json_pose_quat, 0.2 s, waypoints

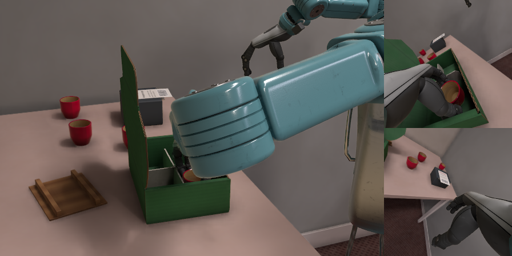R 490 -205 153, 0 0 -100, 99 11 0, 75, tips 15 1 124, 21 91 126, 4 92 126. L 413 227 49, -5 -15 -99, -88 47 -3, 63, tips 15 -8 125, 21 -86 125, 4 -86 125. Base. Camera -68 933 525, 53 -75 -39, -82 -57 0
{"right": {"position": [0.490, -0.205, 0.153], "rotation": [0.002, 0.666, 0.746, 0.000], "gripper": 0.075, "thumb": [0.015, 0.001, 0.124], "index": [0.021, 0.091, 0.126], "middle": [0.004, 0.092, 0.126]}, "left": {"position": [0.413, 0.227, 0.049], "rotation": [0.062, 0.513, -0.855, 0.052], "gripper": 0.063, "thumb": [0.015, -0.008, 0.125], "index": [0.021, -0.086, 0.125], "middle": [0.004, -0.086, 0.125]}, "base": [0.000, 0.000, 0.000]}

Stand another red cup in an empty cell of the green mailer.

{"right": {"index": [0.021, 0.092, 0.126]}, "left": {"position": [0.413, 0.227, 0.064], "thumb": [0.015, -0.007, 0.124], "index": [0.021, -0.085, 0.125]}}
